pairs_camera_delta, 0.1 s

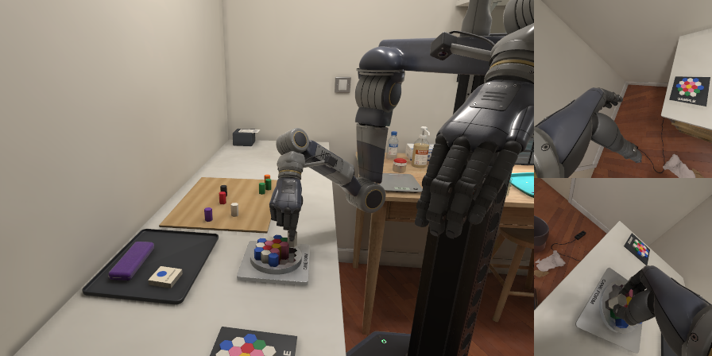R 64 140 905, 0 94 33, -16 33 -93, 9, tips 16 29 124, 16 61 126, 7 45 62, -10 43 56, -22 42 51. L 215 29 407, 1 94 35, 79 -22 58, 96, tips 15 12 123, 21 -106 124, 4 -106 125, -13 -107 122, -28 -104 102. Base. Camera 522, -1 -94 -34

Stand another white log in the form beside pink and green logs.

R: position x=+0 y=+6 z=+2 rotation rx=+0.0 ry=+0.1 rz=+0.0 grip=-9 thumb thumb_x=+1 thumb_y=+12 thumb_z=-3 index index_x=+1 index_y=-11 index_z=-3 middle middle_x=+0 middle_y=+0 middle_z=+0 ring ring_x=+0 ring_y=-1 ring_z=+1 little little_x=+0 little_y=+0 little_z=+0 | L: position x=+0 y=+0 z=+0 rotation rx=-0.1 ry=+0.0 rz=+0.0 | base forward=+0 left=+0 turn_left=+0.0
